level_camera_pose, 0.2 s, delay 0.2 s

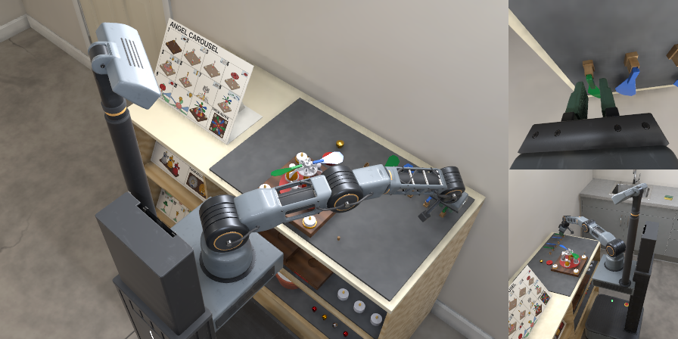R 570 1371 1027, 28 92 29, -73 0 69, 22. Base. Camera 1421, -2 76 65, 100 2 0
R643843507528592529427500569022 B500500500

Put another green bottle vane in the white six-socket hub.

R643843507528591529427501569006
